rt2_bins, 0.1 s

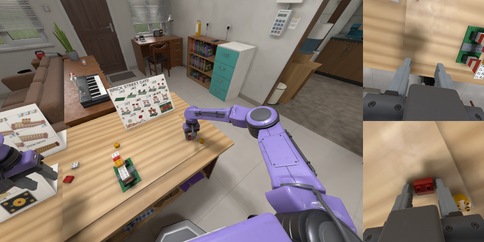R 600 -204 28, 0 0 -100, -1 -100 0, 45. L 393 396 240, 0 0 -100, 35 -94 0, 45. Base. Camera 129 -21 672, 69 -18 -70, -25 -97 0

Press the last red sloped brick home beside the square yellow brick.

0 128 128 128 128 128 128 134 128 128 128 128 128 128 134 128 128 128
